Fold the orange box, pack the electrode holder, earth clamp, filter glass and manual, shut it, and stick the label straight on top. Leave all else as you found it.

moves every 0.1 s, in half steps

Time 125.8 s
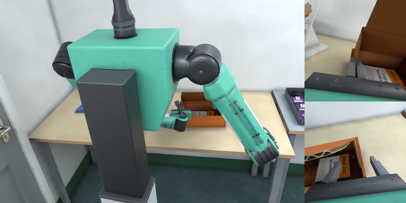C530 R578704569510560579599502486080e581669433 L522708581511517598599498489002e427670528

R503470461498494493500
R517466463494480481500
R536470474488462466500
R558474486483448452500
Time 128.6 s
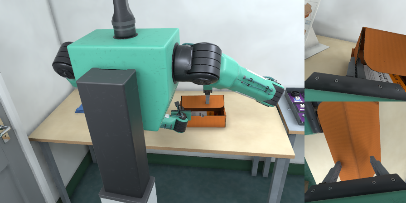C530 R557693574501599514513486598080e603638483 L522709581512516598599499488002e427670528

R502544530469500504500
R504534531473502504500
R502520524483502501500
R501508511494500500500
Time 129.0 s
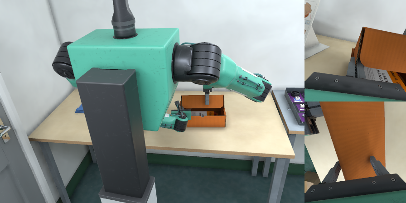C530 R558698579500600497513503599081e596639495 L522708581512517598599499488002e427670528

hold
R500502500
R500502500500500500497
R500502500500500500496
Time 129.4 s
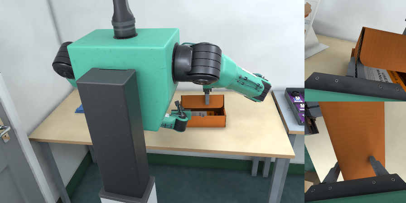C530 R558699579499600496513504599078e595639495 L522708581512517598599499488002e426670528

hold
L499498497500500500510
hold
hold
